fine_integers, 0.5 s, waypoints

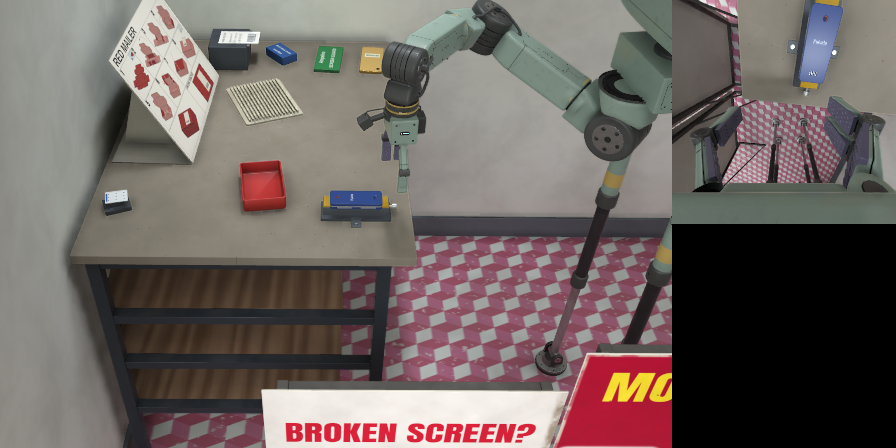R 716 44 149, -1 1 -100, -3 -100 -1, 102. Base. Camera 1027 1230 1034, -12 -76 -64, -99 14 1
71566,4377,14885,-31356,438,87,10194,0,0,0

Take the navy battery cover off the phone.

75219,799,11849,-31294,2190,-5,10195,0,-1,0
